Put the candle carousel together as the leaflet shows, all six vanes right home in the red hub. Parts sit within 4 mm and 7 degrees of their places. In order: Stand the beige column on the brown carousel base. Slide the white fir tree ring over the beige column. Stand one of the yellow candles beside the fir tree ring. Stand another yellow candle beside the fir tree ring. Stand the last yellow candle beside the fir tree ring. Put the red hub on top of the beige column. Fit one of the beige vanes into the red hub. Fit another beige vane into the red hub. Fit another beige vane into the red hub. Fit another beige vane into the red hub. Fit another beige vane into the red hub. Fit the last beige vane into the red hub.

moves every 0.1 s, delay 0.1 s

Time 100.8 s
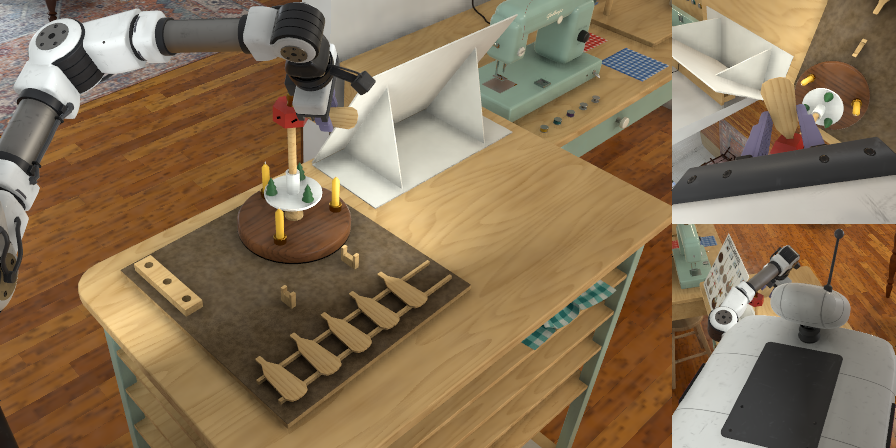C539 R499669525519586547485550415034e401638515

hold
hold
hold
hold
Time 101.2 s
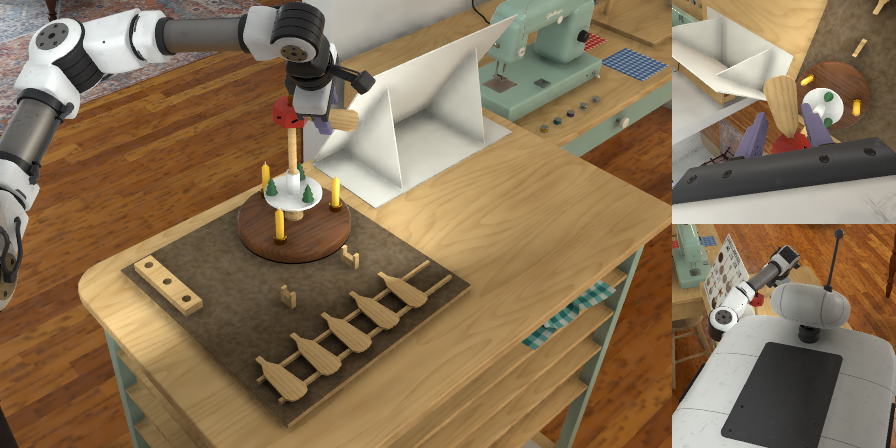C539 R499669525519586547485550415046e401638515

hold
hold
hold
hold
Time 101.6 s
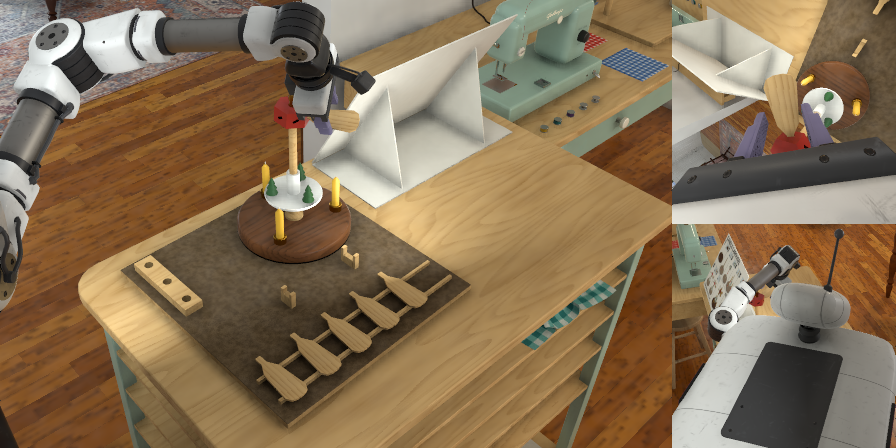C539 R499669525519586547485550415046e401638515

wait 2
R499497498
R499492494500501500503
R503488487498503502500
R509489479495506504500
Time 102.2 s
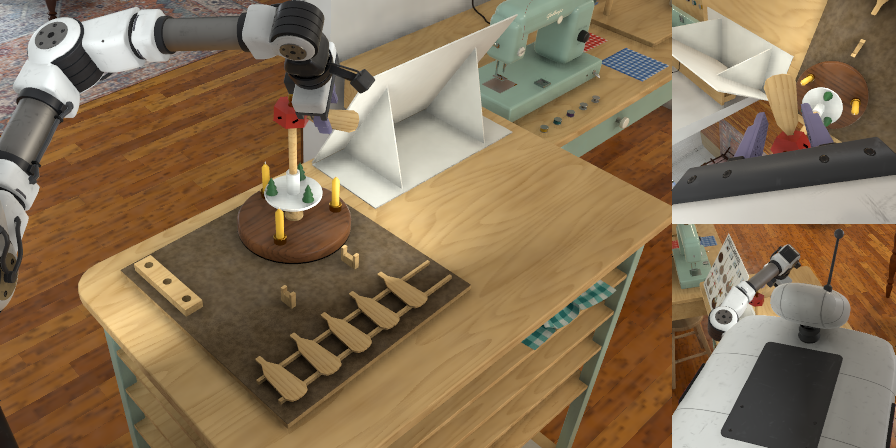C539 R499667524520586547484550415046e401637515

R519497471493510506500
R526509467491513507500
R530524466489515509500
R531536466489515509500
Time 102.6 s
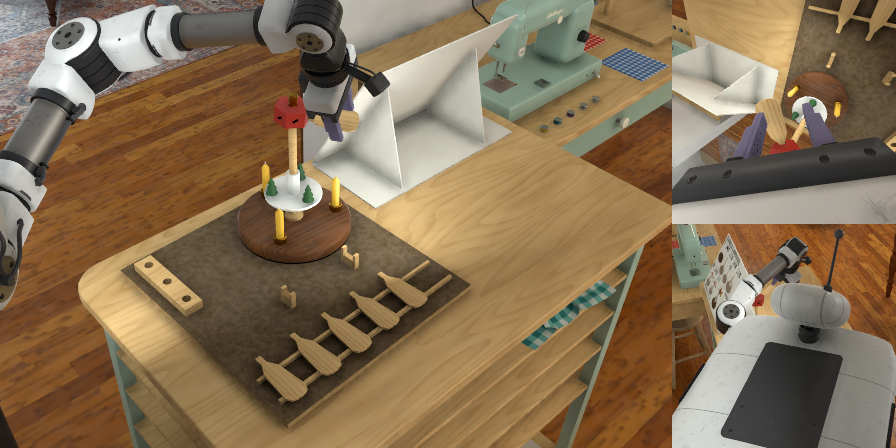C539 R506666513518592535469539414049e410637512

R531544467489515509500
R529549468489515508500
R526551471490514507500
R523552474491512507500
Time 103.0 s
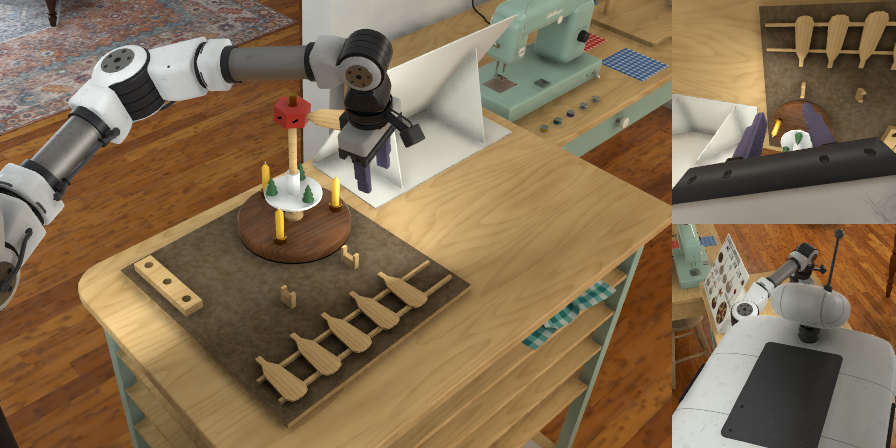C539 R519684499511598516446520418049e426647508

R520553478492510506500
R518554481494509504500
R514549485495507503500
R510541489496505503500
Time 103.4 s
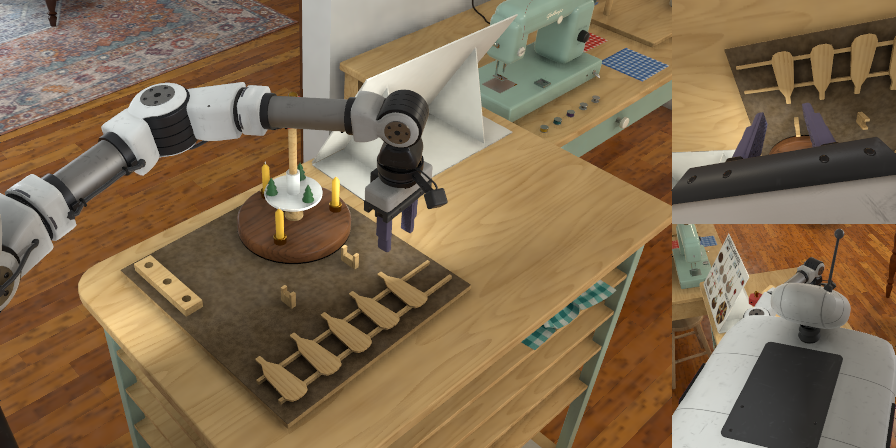C539 R528707489503600504432505427049e438660504

R506528494498503501500
R503517497499502500500
R500507499
hold
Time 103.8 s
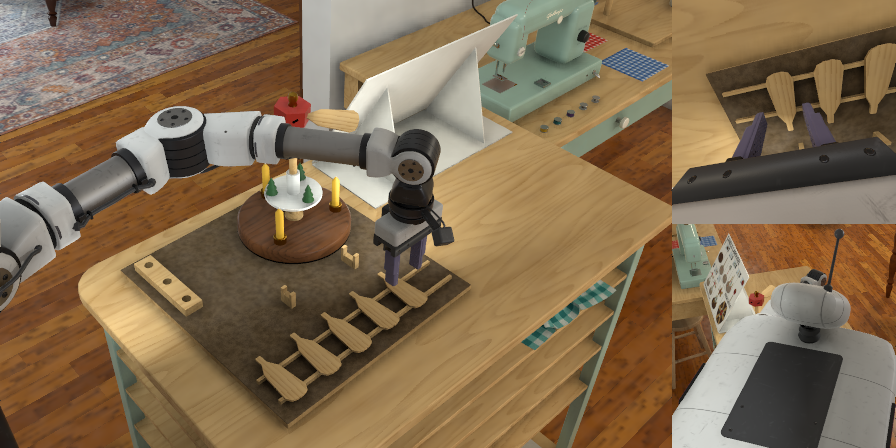C539 R531720485500600500428500431049e442667502

hold
hold
R500503500
R500508500
R500514500
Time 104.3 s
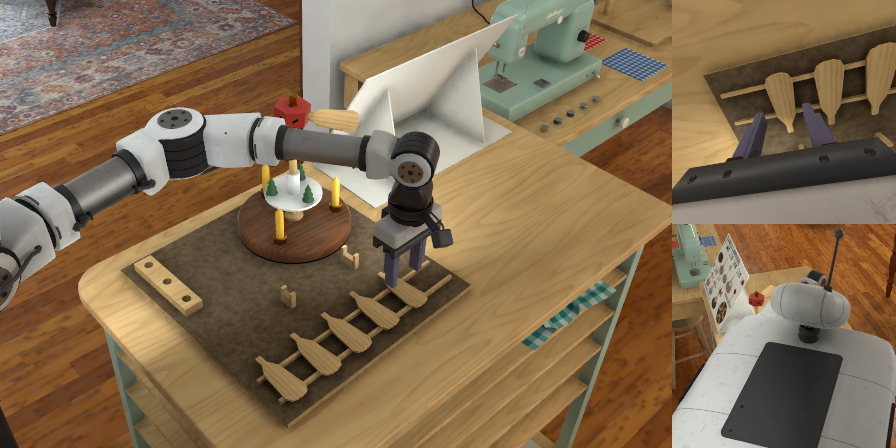C539 R531721485500600500428500431049e441667502

R500517500
R500515500
R500510500
hold
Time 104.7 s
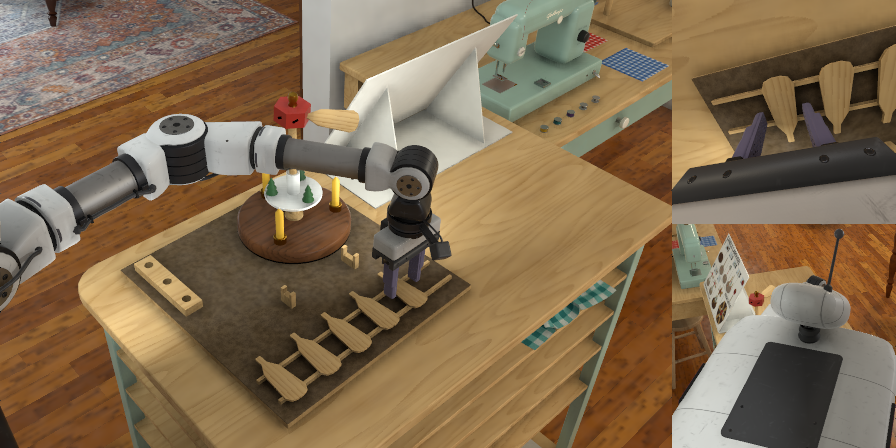C539 R531727485500600500428500431049e441670502

R500501499
R500500499500500500460
R500500500500500500460e501503500
R500500500500500500460e500503500
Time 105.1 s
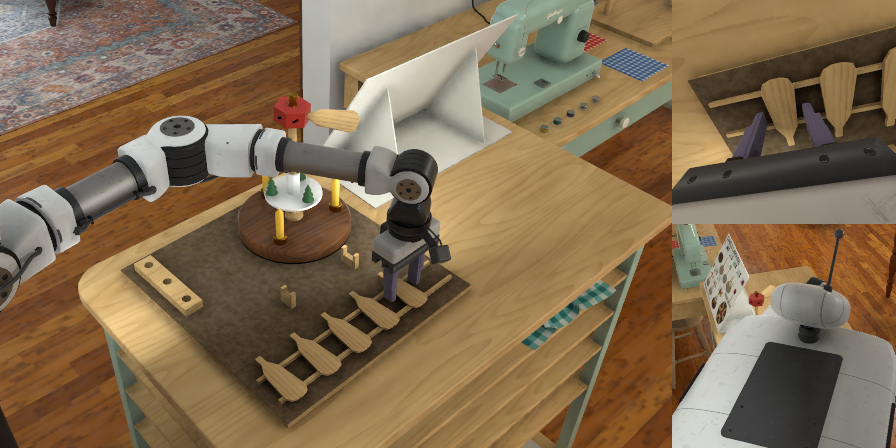C539 R531728485500600500428500431049e441671502

R500500500500500500460e500501500
R500500500500500500490e500500500
R500500500500500500490e500500500
R500501500500500500490e500501500
hold
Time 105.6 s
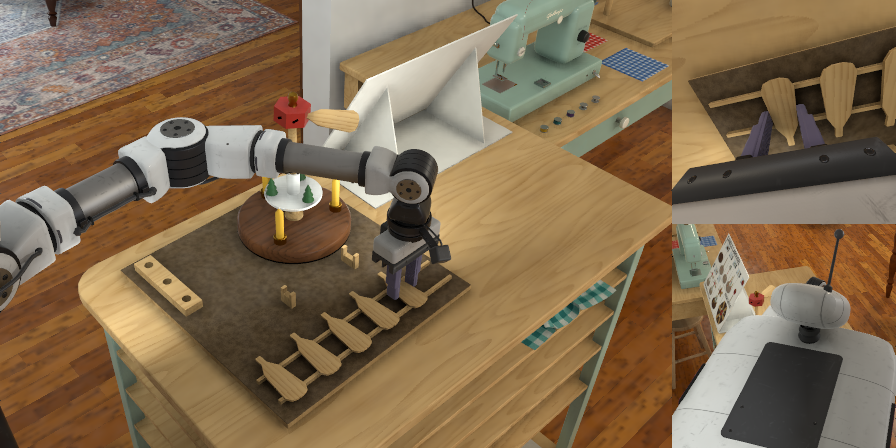C539 R531728485500600500428500431034e441672502

hold
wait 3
R500495501
R499488501
R493477502501502498500
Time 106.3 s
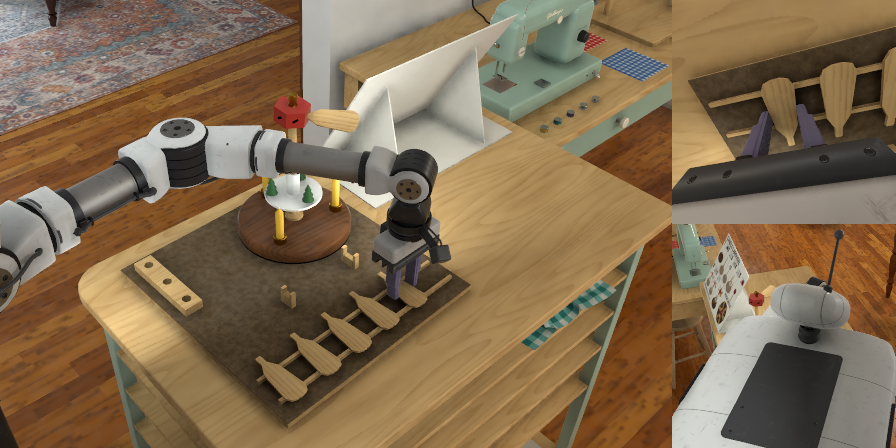C539 R531727485500600499428500431034e441671502

R487467504502505495500
R478458509502508493500
R471453511502511491500
R466451513503512489500
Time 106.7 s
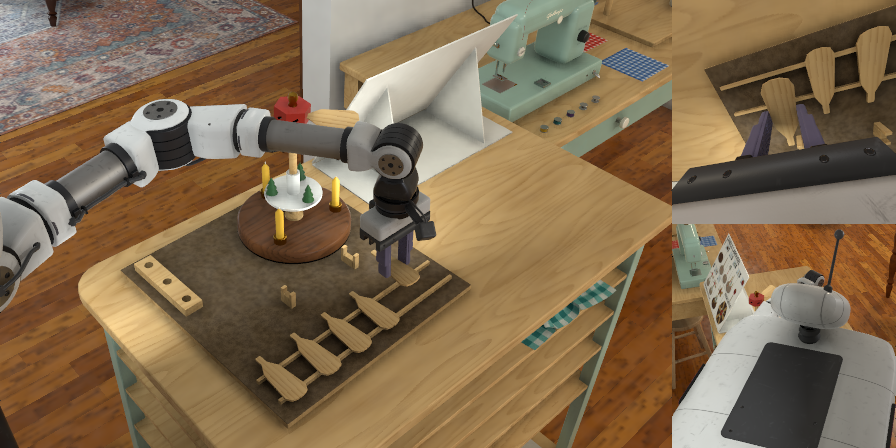C539 R525714487507600502423507436034e433665508

R463450513504513489500
R462450514504514489500e448488519
R462450514504514488500
R463450514504513488500
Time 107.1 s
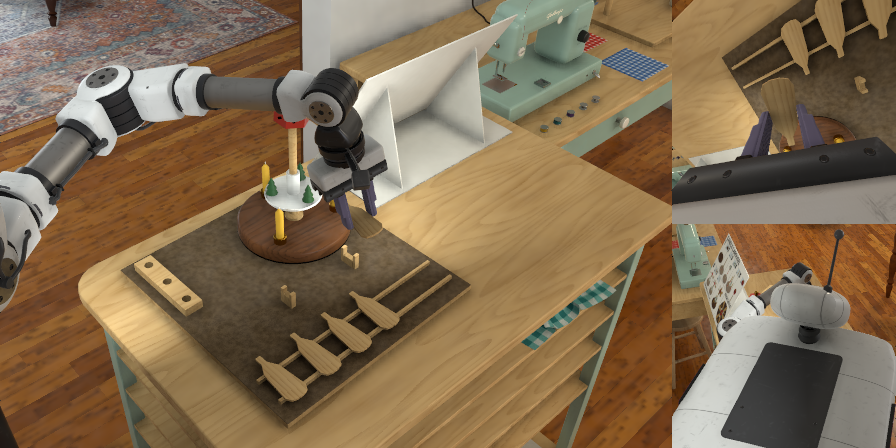C539 R510693493524597505415523452034e412657517

R464452514504513489500
R468459516503511491500
R473469519502509493500
R481481520501506495500
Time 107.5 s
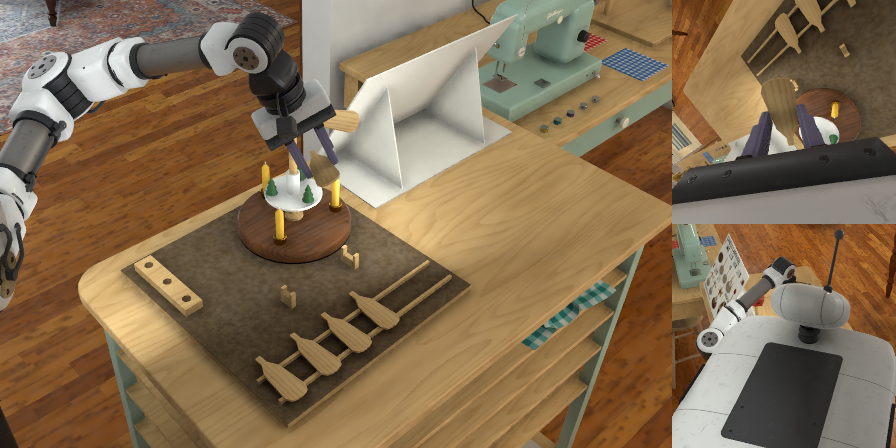C539 R495673499541591504413540470034e391655521

R489491519
R495498515
R497500511501500500500
hold
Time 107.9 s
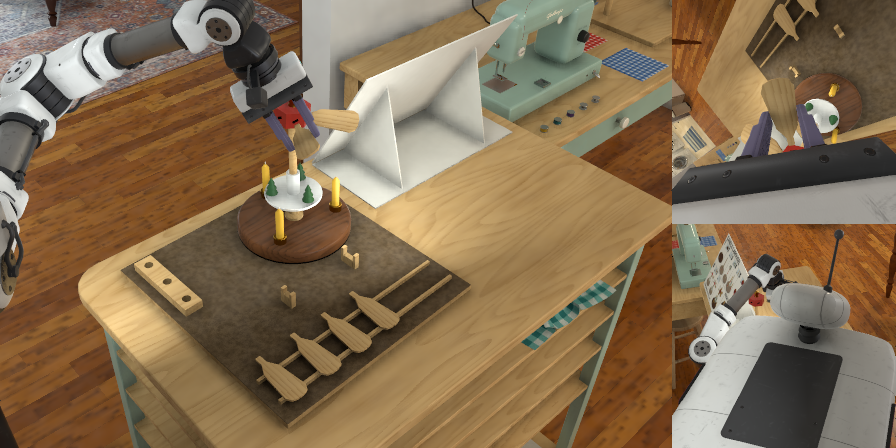C539 R489668507545589503414544475034e383657522

hold
hold
R501500500
R500500501
R500500502
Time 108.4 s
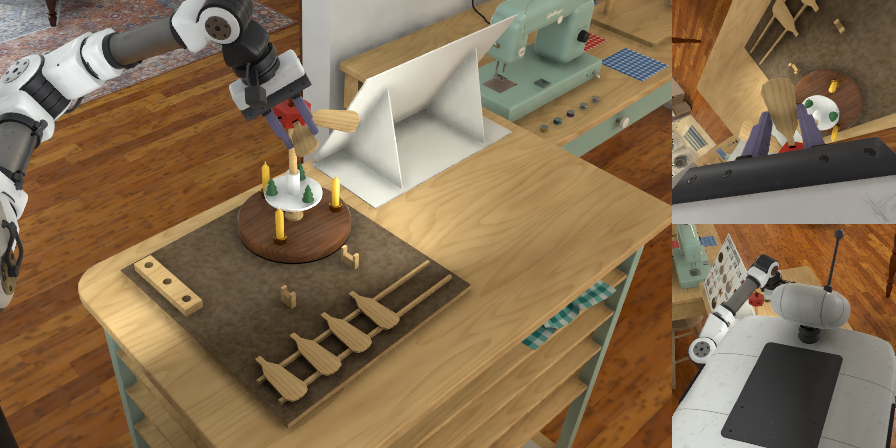C539 R489668508545589503414545476034e383657522

R500500503
R499500503
R499500504
R498500505
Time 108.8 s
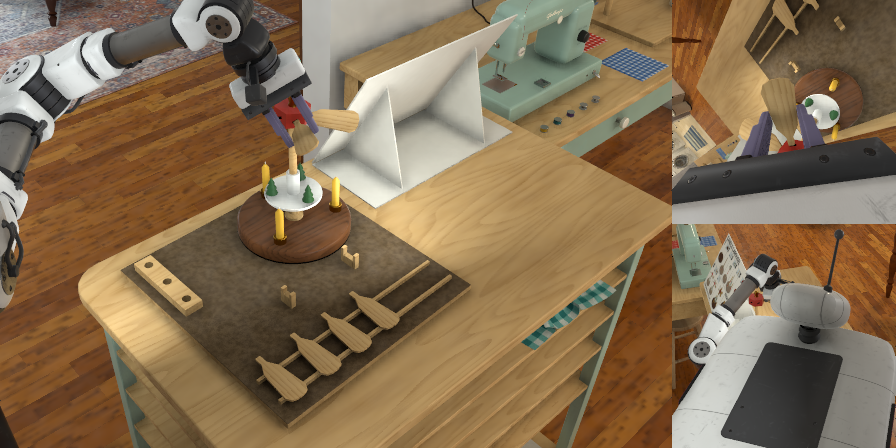C539 R489668509545589503414544476034e383657522

R498501506
R498501507
R499501506
R499501505
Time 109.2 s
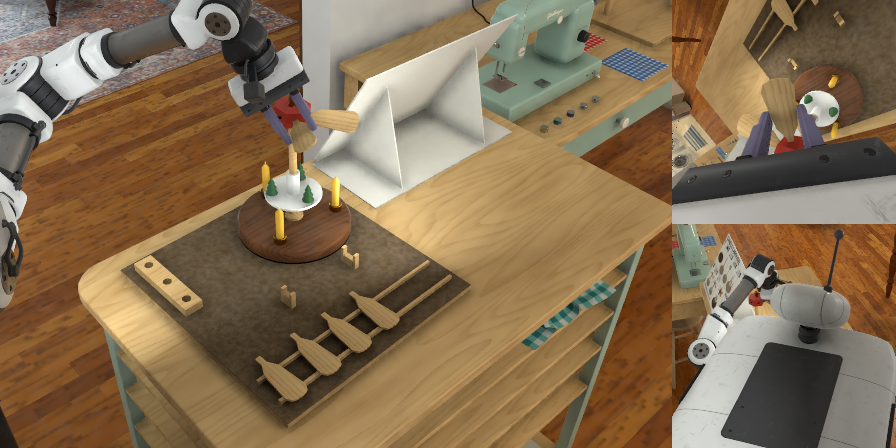C539 R488668512545589503414545476034e382658522

R499501504
hold
hold
hold
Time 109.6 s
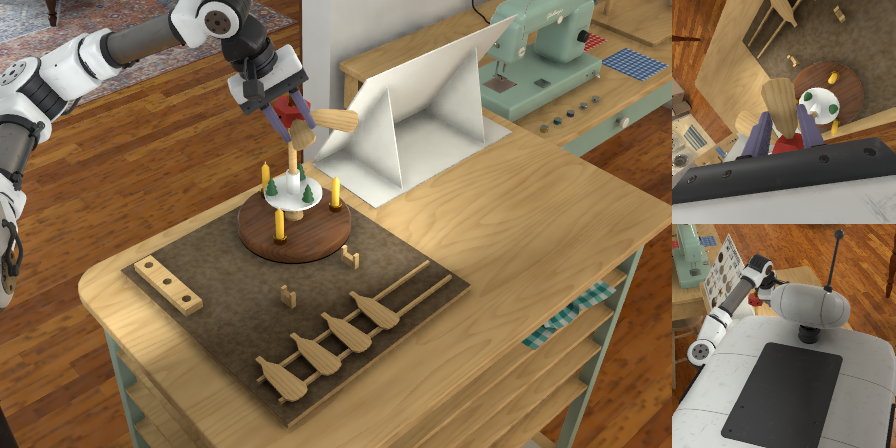C539 R488669514545589503414545476034e381658522

R502500501500496500500
R505500502500491500500
R509500504500483500500
R512500506500475500500
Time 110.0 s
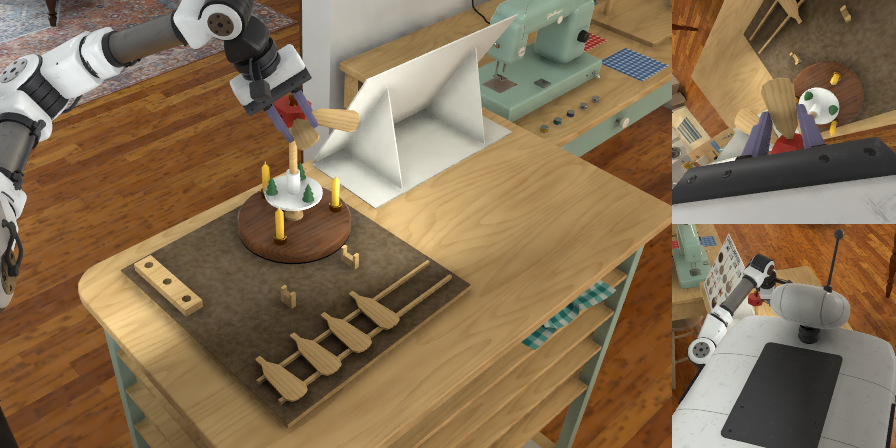C539 R489669514545589508416544468034e382657522

R515500509500469500500
R515500511500465500500e524479494
R514500513500464500500e526481493
R512500514500465499500
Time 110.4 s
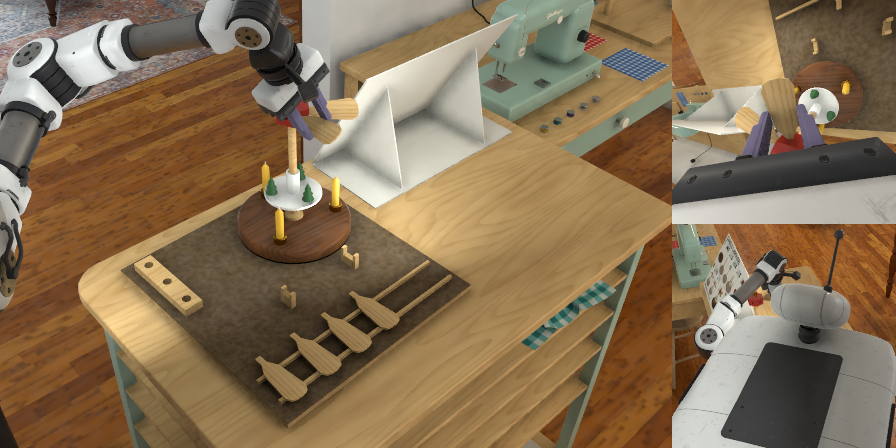C539 R495669518536589526440544433034e389649520

R509500515501468499500
R507500514501472500500
R504500510500479500500
R502499506500487500500
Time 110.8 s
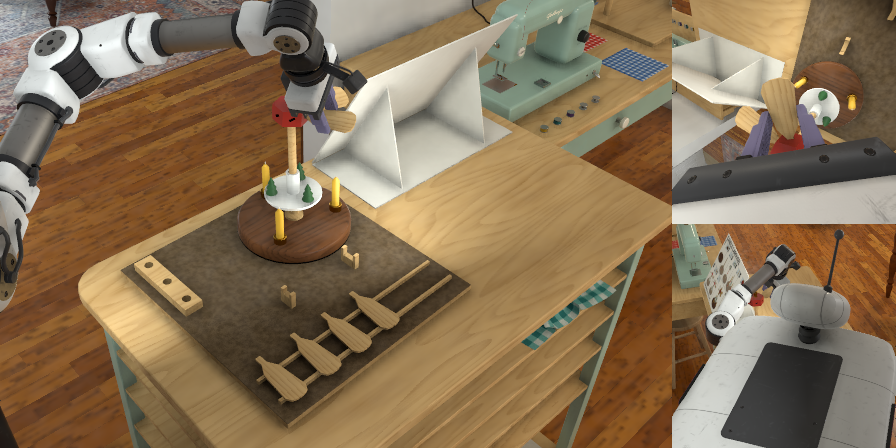C539 R499669524521589540476544414034e399642517

R501499503500494500500
hold
R500500500
hold
R500500500500500500512
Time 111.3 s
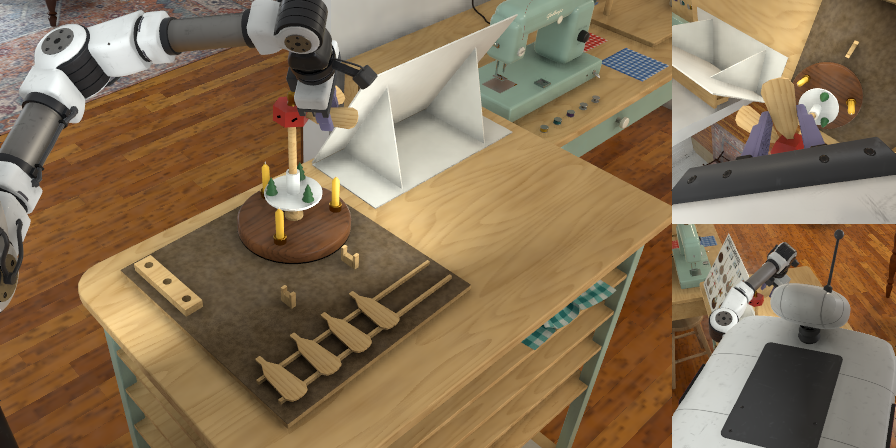C539 R500669525518589541483544412034e402641516

hold
hold
hold
hold
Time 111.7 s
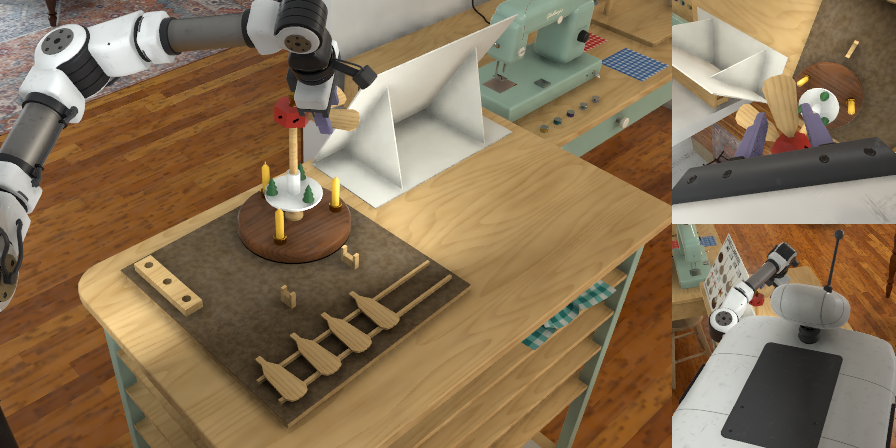C539 R500669525518589541483544412046e402641516

hold
hold
hold
R499496498
R499492495500501500503
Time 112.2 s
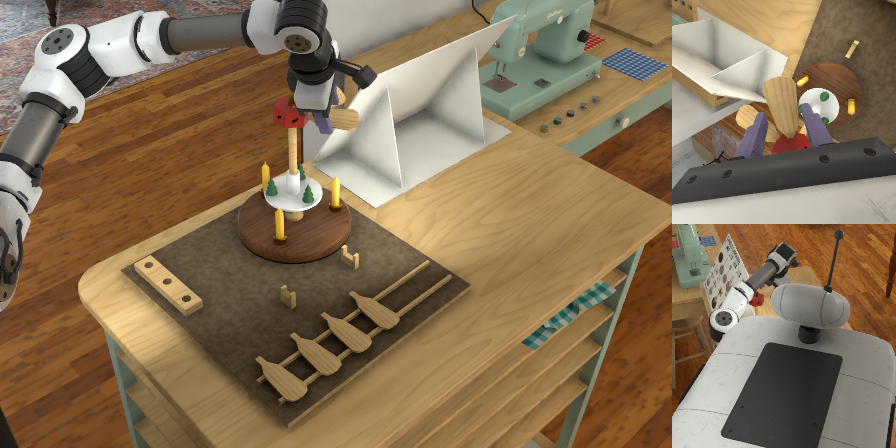C539 R500669525518589541483544412046e402641516

R500491487499502501500
R503494479497504503500
R509504470495508505500
R513515463492512506500
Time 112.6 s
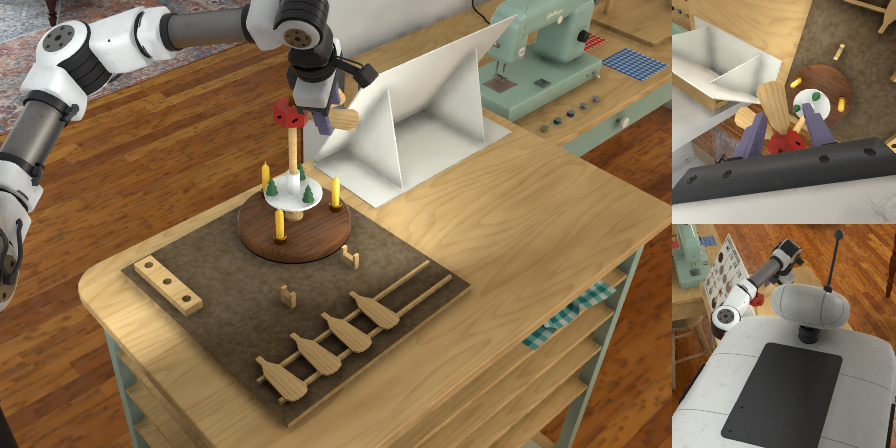C539 R500666518518591538478541412049e404639514

R516529458491514507500
R518538457491514508500
R519545456491515508500
R519548457490515507500
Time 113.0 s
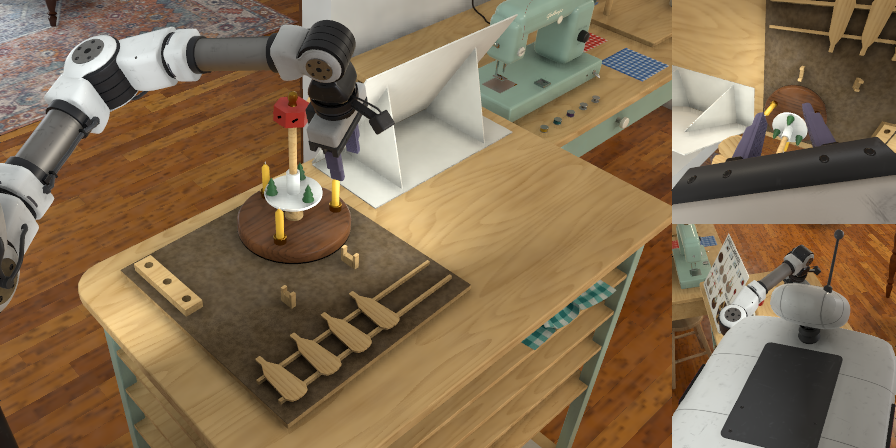C539 R507679501513596523456527414049e414644513

R517549459490514507500e528532496
R516548462491513507500
R515549465492512506500
R513550469493511505500
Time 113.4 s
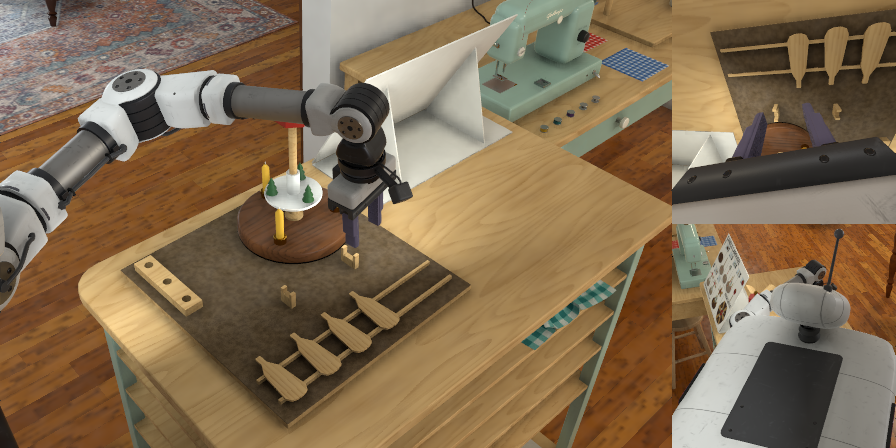C539 R514700483506600508437510423049e426656511

R510545476495508504500
R507537483496506503500
R504525490
R501515496499502500500
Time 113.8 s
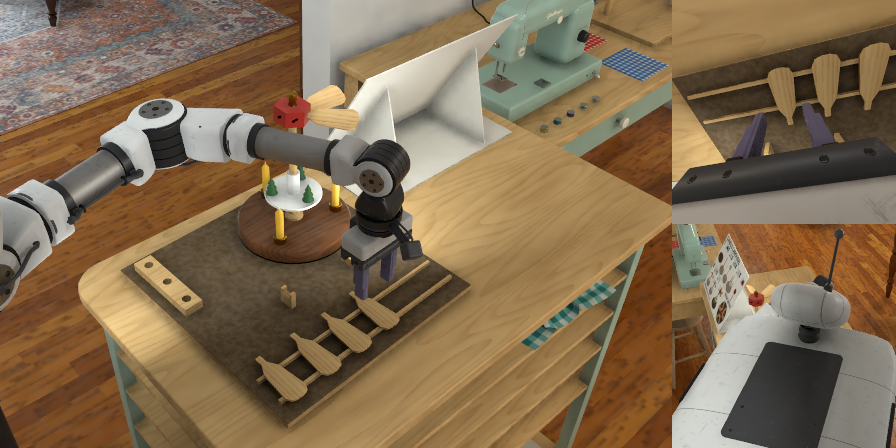C539 R518718474500600500428500430049e434667508

R500507499
R500502500500500500500
hold
hold
R500503500
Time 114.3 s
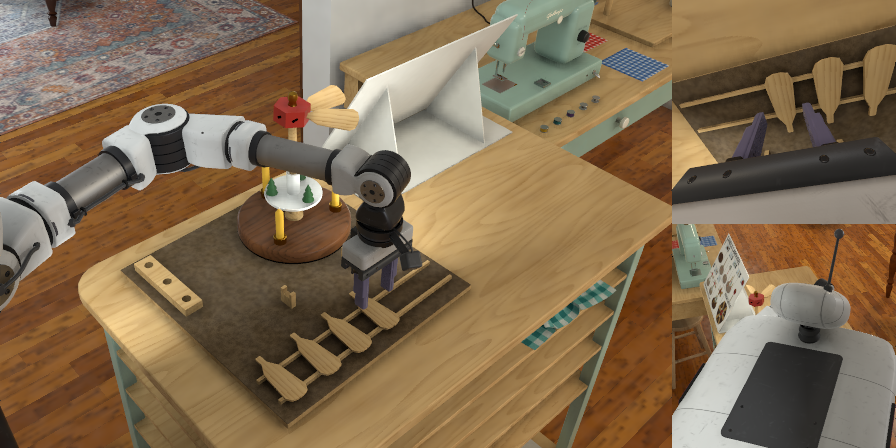C539 R518720473500600500428500431049e434669508

R500508500
R500514499
R500517500
R500515500
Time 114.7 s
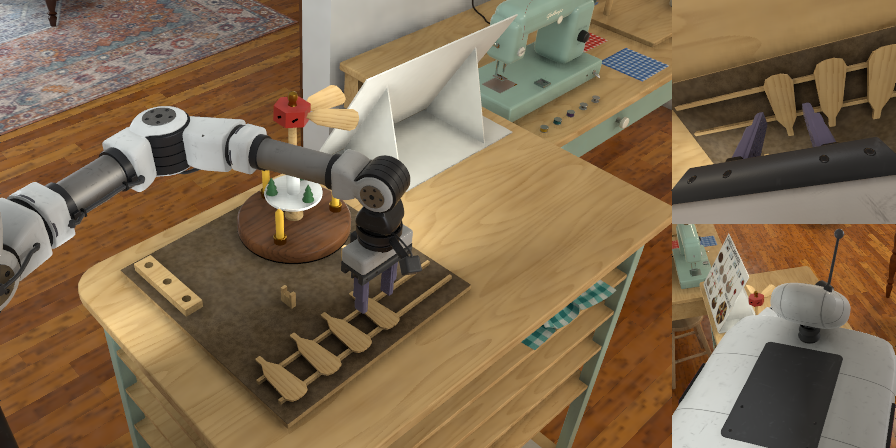C539 R518724473500600500428500431049e434670508

R500510500
hold
R500501500
R500500500500500500460
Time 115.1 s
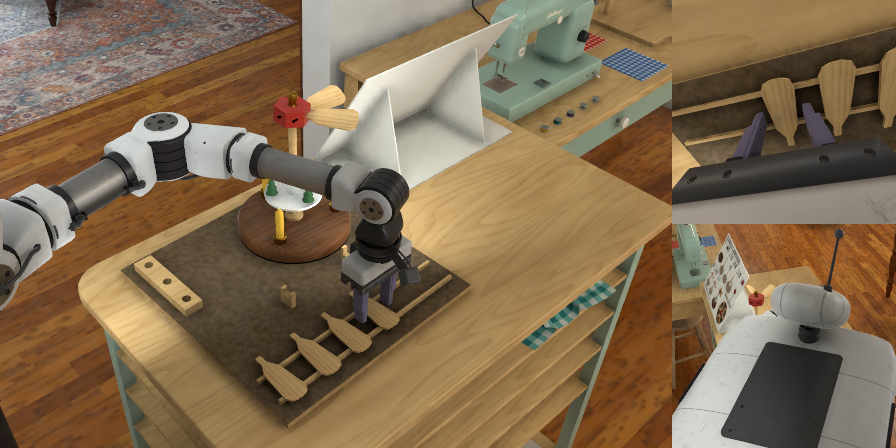C539 R518728473500600500428500431049e434673508

R500500500500500500460
R500500500500500500460
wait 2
R500500500500500500465
hold
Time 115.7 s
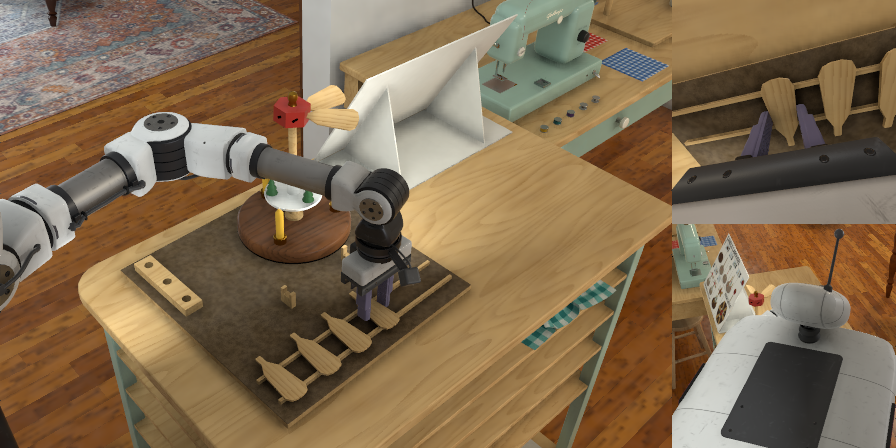C539 R518728473500600500428500431034e434673508

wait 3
R500495500
R499488501
R495477505500502498500
R491467509501505495500
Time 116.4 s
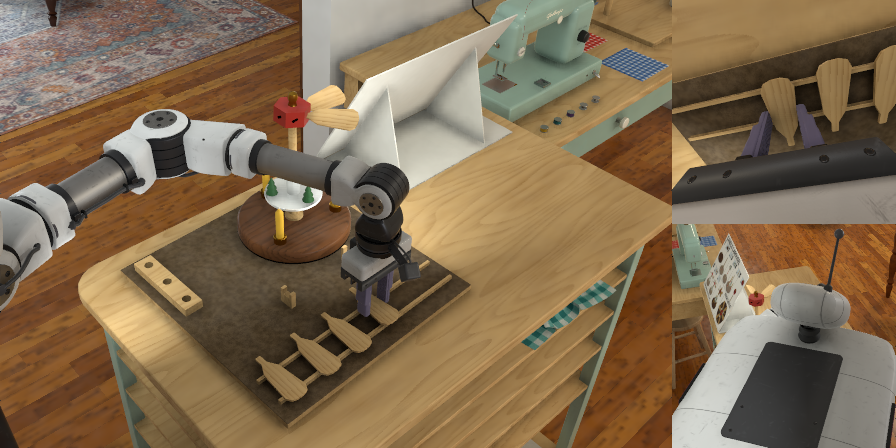C539 R518725474501600500428500431034e434671508

R485458516502508492500e474486515
R480453520502510490500e465486518
R476450523502512489500
R474449525503513488500
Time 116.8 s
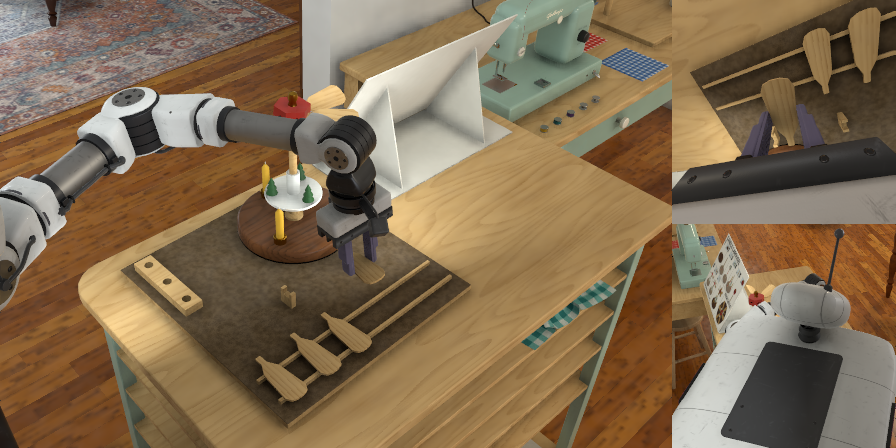C539 R511706481514599502420512441034e423665514

R474448525503514488500
R474448525503514488500
R474449525503513487500
R474451526502513488500
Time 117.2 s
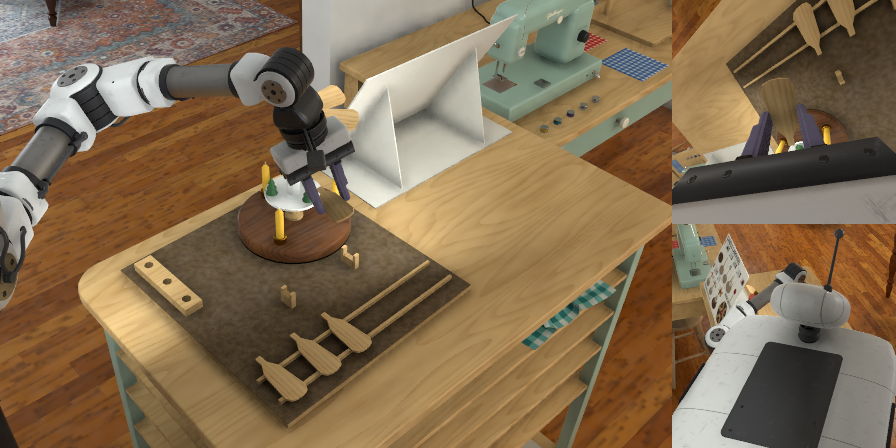C539 R500684492532595502414530459034e403659520

R477459526502511490500
R482470525502508492500
R487483523501505495500
R491493521
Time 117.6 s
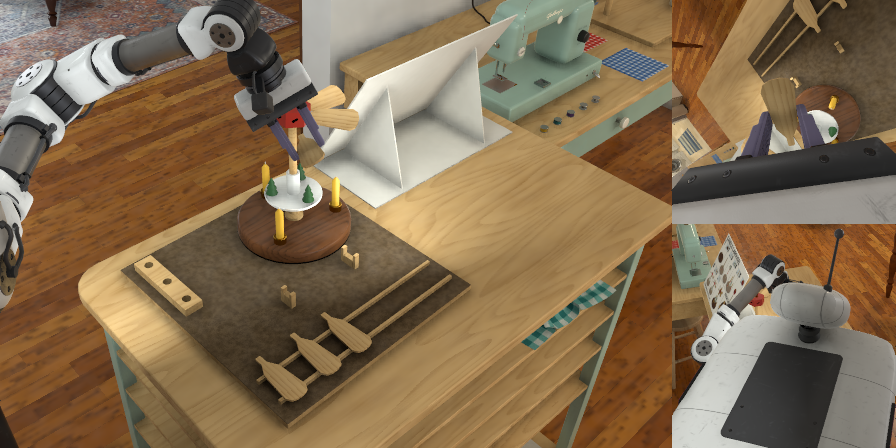C539 R491668502546589499414544473034e387659522

R495499516
R498501510
R499501505501500500500
R500500502
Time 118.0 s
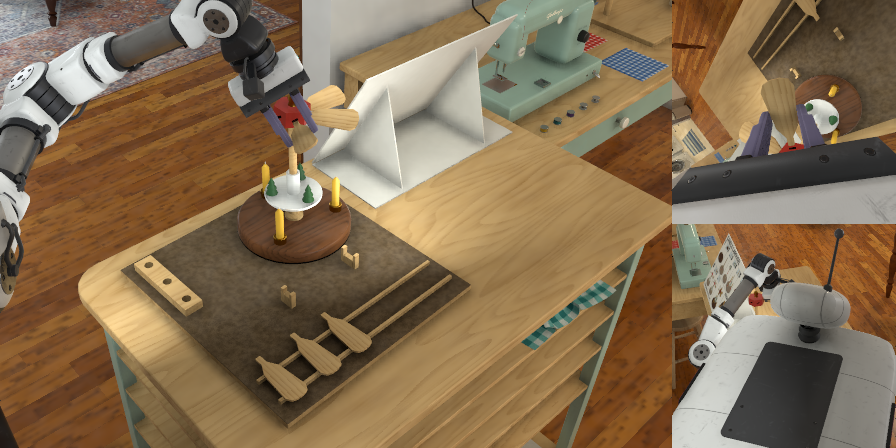C539 R489667508546589498414544474034e384660523

hold
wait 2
R500499501
R500499502
R500500502
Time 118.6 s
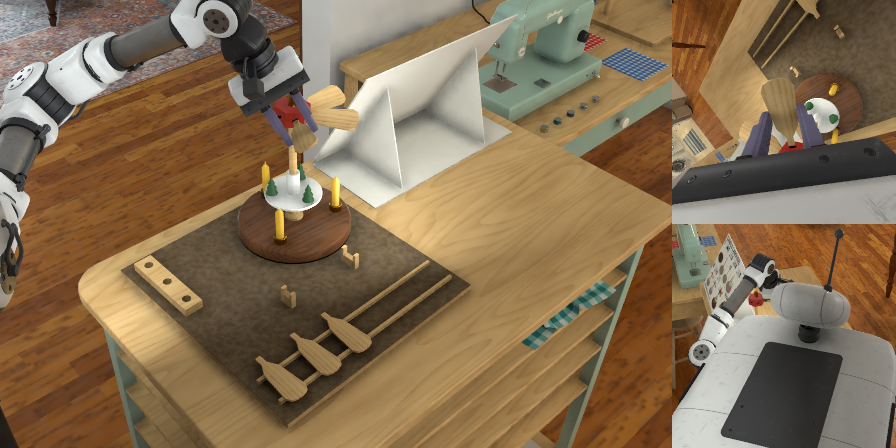C539 R489667509546589499414544474034e384660523

R499501503
R499501504
R498501505
R498501506
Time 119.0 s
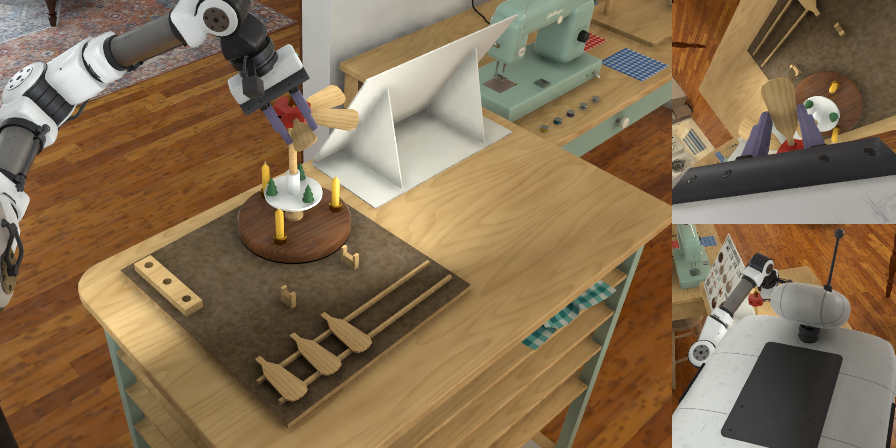C539 R488667510546589499414544474034e383661523

R499501507
R499501506
R499501505
R499501504
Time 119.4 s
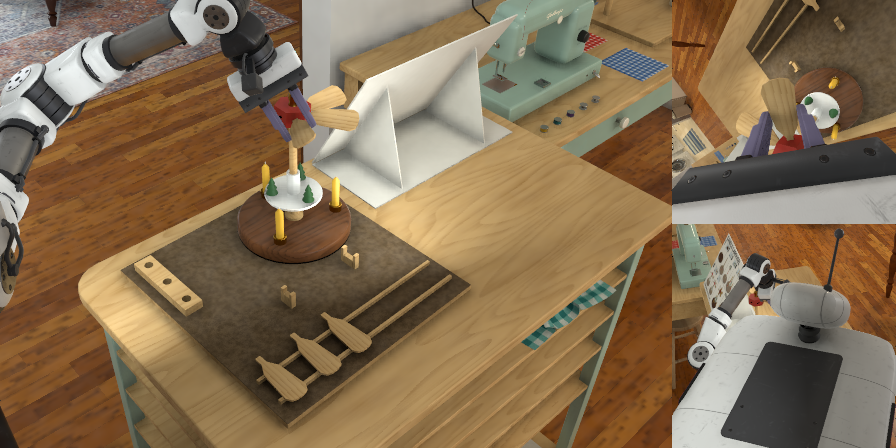C539 R488668513546589499414544474034e382661523

hold
hold
hold
R502500500500496500500
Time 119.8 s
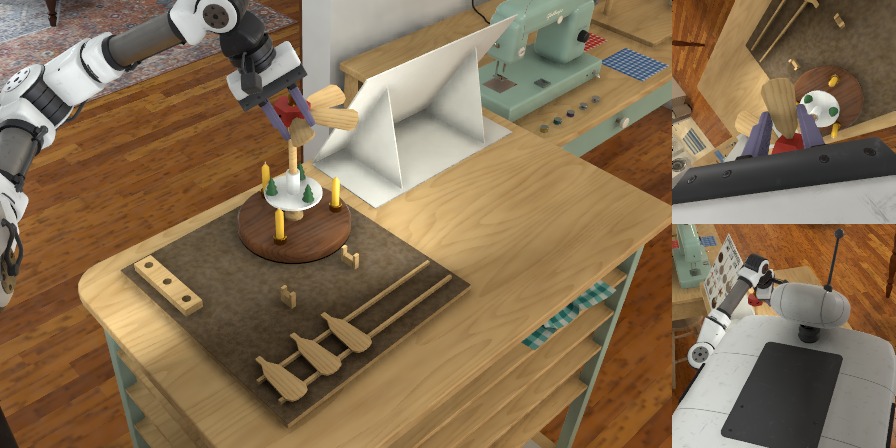C539 R488668514546589499414544474034e382661523

R505500502500490500500
R509500504500482500500
R512501506500475500500e511488498
R515500508500469500500
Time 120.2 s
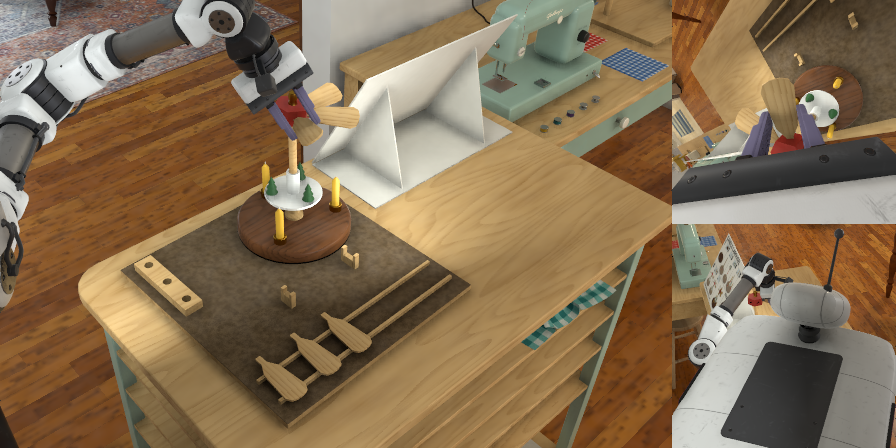C539 R490668515546589508421544458034e383659522

R516500511500465500500
R514500514500464500500
R512500515500464499500
R509500515501467499500
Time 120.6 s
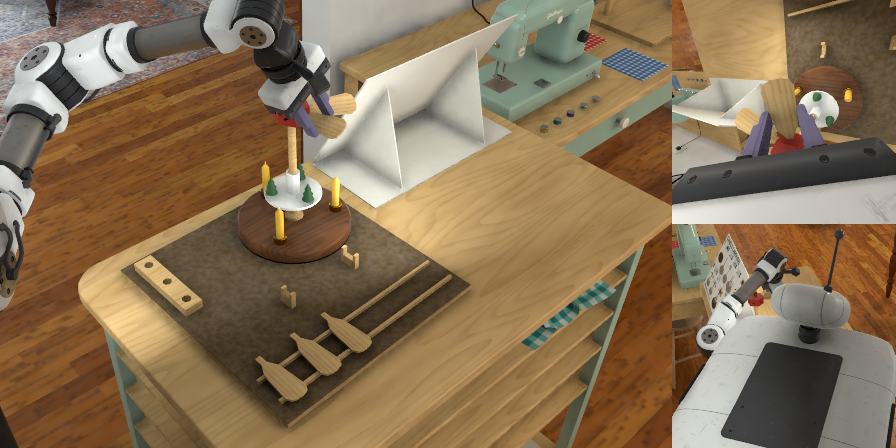C539 R497668520536589528452544424034e391650520

R507500514501471500500
R504500510500479500500
R503500506500487500500
R501500503500494500500
